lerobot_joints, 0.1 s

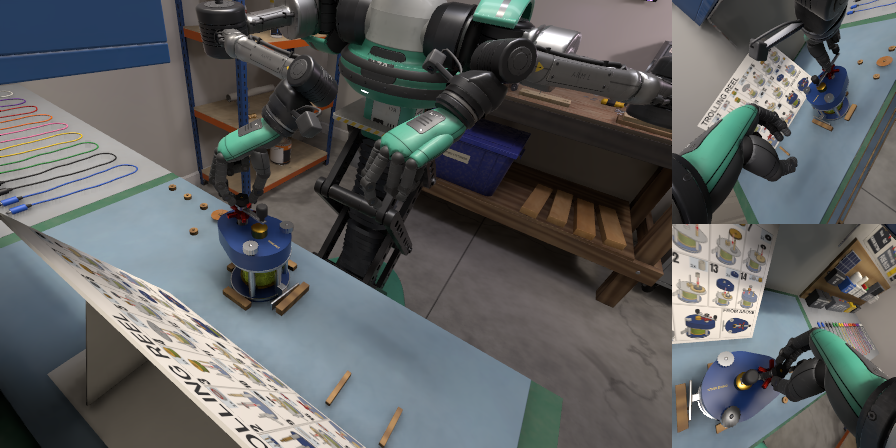R joints 86 15 -89 91 47 -107 114, 517 -20 190, 2 -2 -100, 73 -68 3, 19, tips 16 29 124, 23 62 125, 7 64 126, -10 41 58, -22 40 52. L joints 91 80 -82 128 79 -57 21, 439 210 262, 2 -2 -100, -86 51 -3, 33, tips 15 -23 124, 23 -71 126, 6 -71 125, -10 -40 66, -21 -39 60. Torso joints 292. Base. Camera 857 358 525, -70 -38 -60, -56 82 12
{"right_j1.pos": 85.7, "right_j2.pos": 14.6, "right_j3.pos": -88.6, "right_j4.pos": 90.7, "right_j5.pos": 46.6, "right_j6.pos": -107.4, "right_j7.pos": 114.0, "right_grip.pos": 20, "right_thumb_x.pos": 16.2, "right_thumb_y.pos": 29.3, "right_thumb_z.pos": 124.3, "right_index_x.pos": 23.4, "right_index_y.pos": 62.3, "right_index_z.pos": 124.7, "right_middle_x.pos": 6.7, "right_middle_y.pos": 64.1, "right_middle_z.pos": 125.8, "right_ring_x.pos": -10.1, "right_ring_y.pos": 41.3, "right_ring_z.pos": 57.6, "right_little_x.pos": -21.8, "right_little_y.pos": 39.8, "right_little_z.pos": 52.2, "left_j1.pos": 90.8, "left_j2.pos": 79.9, "left_j3.pos": -82.1, "left_j4.pos": 128.2, "left_j5.pos": 79.3, "left_j6.pos": -57.3, "left_j7.pos": 21.2, "left_grip.pos": 35, "left_thumb_x.pos": 14.7, "left_thumb_y.pos": -22.7, "left_thumb_z.pos": 124.2, "left_index_x.pos": 23.3, "left_index_y.pos": -71.2, "left_index_z.pos": 125.7, "left_middle_x.pos": 6.2, "left_middle_y.pos": -70.8, "left_middle_z.pos": 125.5, "left_ring_x.pos": -9.7, "left_ring_y.pos": -40.3, "left_ring_z.pos": 65.8, "left_little_x.pos": -21.4, "left_little_y.pos": -39.0, "left_little_z.pos": 59.6, "t1.pos": 291.8, "forward.pos": 0.0, "left.pos": 0.0, "turn_left.pos": 0.0}

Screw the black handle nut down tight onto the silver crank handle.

{"right_j1.pos": 88.6, "right_j2.pos": 23.2, "right_j3.pos": -90.9, "right_j4.pos": 101.0, "right_j5.pos": 45.8, "right_j6.pos": -94.1, "right_j7.pos": 98.1, "right_grip.pos": 26, "right_thumb_x.pos": 15.2, "right_thumb_y.pos": 25.7, "right_thumb_z.pos": 124.3, "right_index_x.pos": 23.4, "right_index_y.pos": 66.2, "right_index_z.pos": 125.2, "right_middle_x.pos": 6.7, "right_middle_y.pos": 68.1, "right_middle_z.pos": 125.8, "right_ring_x.pos": -10.1, "right_ring_y.pos": 41.3, "right_ring_z.pos": 58.7, "right_little_x.pos": -21.1, "right_little_y.pos": 39.8, "right_little_z.pos": 53.2, "left_j1.pos": 90.8, "left_j2.pos": 79.8, "left_j3.pos": -82.1, "left_j4.pos": 128.3, "left_j5.pos": 79.2, "left_j6.pos": -57.4, "left_j7.pos": 21.3, "left_grip.pos": 35, "left_thumb_x.pos": 14.9, "left_thumb_y.pos": -22.6, "left_thumb_z.pos": 124.2, "left_index_x.pos": 23.4, "left_index_y.pos": -71.9, "left_index_z.pos": 125.8, "left_middle_x.pos": 6.2, "left_middle_y.pos": -70.8, "left_middle_z.pos": 125.4, "left_ring_x.pos": -9.7, "left_ring_y.pos": -40.4, "left_ring_z.pos": 65.8, "left_little_x.pos": -20.8, "left_little_y.pos": -39.1, "left_little_z.pos": 59.2, "t1.pos": 291.5, "forward.pos": 0.1, "left.pos": 0.0, "turn_left.pos": 0.0}
